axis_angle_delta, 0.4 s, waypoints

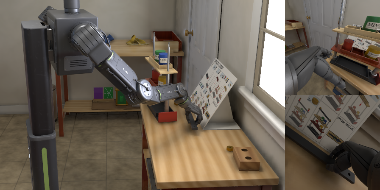R 622 -29 40, 3 14 -99, 96 -26 0, 22, tips 12 21 105, 18 56 105, 3 55 105, -11 54 102, -23 51 92. L 370 333 210, 45 -55 -71, -77 -64 1, 81, tips 13 11 103, 18 -89 104, 3 -90 105, -10 -91 102, -23 -86 87. Base. Camera -230 -1617 796, 33 89 -33, 94 -34 1

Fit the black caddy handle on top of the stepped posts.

right position: 0.1 -0.6 2.0; rotation: -0.90 -0.43 0.10 0.5; gripper: 0.7; thumb: 0.0 1.2 -0.3; index: 0.0 -0.8 -0.2; middle: 0.0 -0.4 -0.1; ring: 0.0 -0.1 0.0; little: 0.0 0.0 0.0
left position: 0.0 0.0 0.0; little: -0.1 -0.3 -0.2
